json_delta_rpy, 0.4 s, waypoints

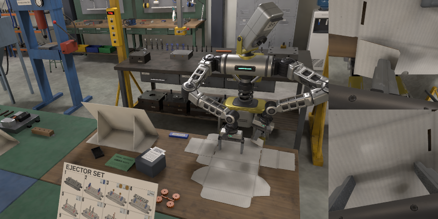R 422 -11 15, 0 0 -100, 1 -100 0, 107. L 305 108 40, 0 -30 -95, 1 -95 30, 0. Base. Camera 1689 193 939, -81 -37 -46, -38 92 -8

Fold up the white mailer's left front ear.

{"right": {"position": {"x": 0.4, "y": -2.7, "z": -8.2}, "rotation": {"roll": 0.0, "pitch": 0.1, "yaw": -0.1}}, "left": {"position": {"x": 2.1, "y": 16.4, "z": 61.6}, "rotation": {"roll": 15.8, "pitch": 0.1, "yaw": -0.2}}}
